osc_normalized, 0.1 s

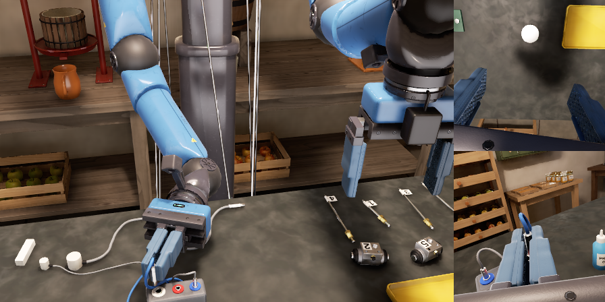R 668 -84 169, 96 -28 0, -28 -96 0, 9. L 683 216 312, 0 0 -100, 0 100 0, 94. Camera 1141 -13 633, -86 5 -51, 5 100 1

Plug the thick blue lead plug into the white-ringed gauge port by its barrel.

[0.001, -0.001, -0.003, 0.000, 0.000, 0.000, 0.87, 0.000, 0.000, 0.000, 0.000, 0.000, 0.000, -1.00]
